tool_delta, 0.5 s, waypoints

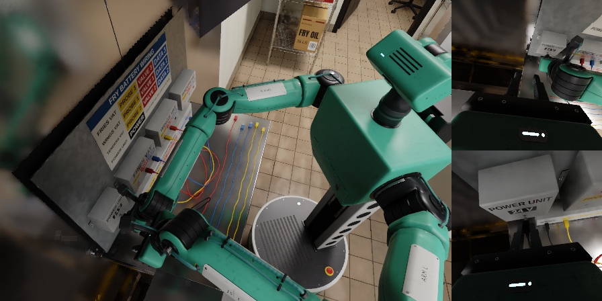R -277 836 349, -59 79 17, 28 0 96, 14. L -171 650 208, -58 79 17, 28 0 96, 28. Base. Camera 1043, 4 79 61, 100 -5 0

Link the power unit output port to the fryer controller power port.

R509500507500500500486 L500500500500500500500 B500500500
